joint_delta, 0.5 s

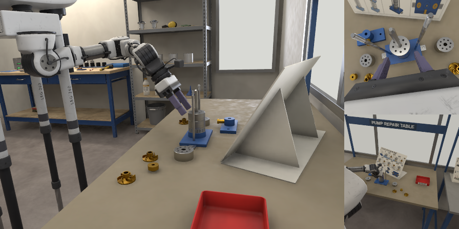R joints -89 97 92 124 -64 -66 116, 717 227 108, 54 20 -82, 36 -93 1, 66. Torso joints 651. Base. Camera 1200 -474 322, -59 76 -26, 80 60 -5

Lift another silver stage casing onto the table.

R541488526433511524517500 B500500500
